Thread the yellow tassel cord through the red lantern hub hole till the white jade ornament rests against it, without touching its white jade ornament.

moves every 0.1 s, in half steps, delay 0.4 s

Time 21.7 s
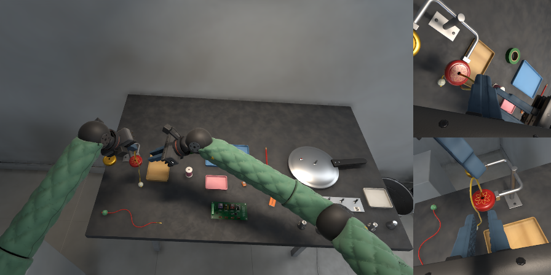C551 R459710394420559509511500599018e612699328 L445703398533584543584453528000e387679256

hold
hold
hold
hold
hold
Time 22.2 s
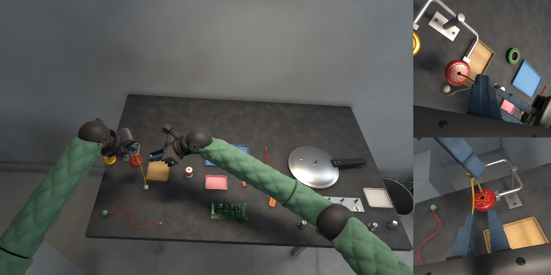C551 R459710394420559509511500599018e612699328 L445703398533584543584453528000e387679256

hold
hold
hold
hold
hold
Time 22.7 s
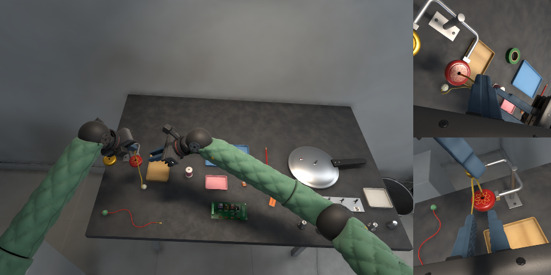C551 R459710394420559509511500599018e612699328 L445703398533584543584453528000e387679256

hold
hold
hold
hold
L501498498
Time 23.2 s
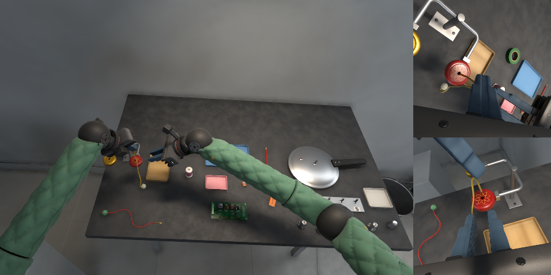C551 R459710394420559509511500599018e612699328 L445703398533584543584453528000e387679256

L501502498
L501506496
R503498497 L499510496
R503506497501500502500 L499512496
R502518499501500504500 L499514496
